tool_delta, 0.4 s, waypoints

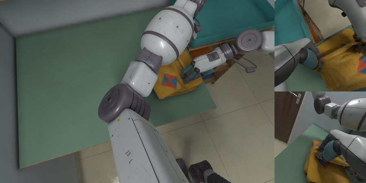R 241 642 324, -34 93 -12, -91 -36 -21, 0, tips 21 47 153, 29 66 155, 6 65 155. L 190 640 489, -48 86 -16, -79 -51 -35, 0, tips 22 -47 154, 30 -68 155, 6 -65 155. Base. Camera 721, 2 93 38, 100 -2 0

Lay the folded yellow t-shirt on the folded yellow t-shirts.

R500495500499500500500t503527489i500481492m501490495 L500495499t503472489i499518492m501508496 B500500500
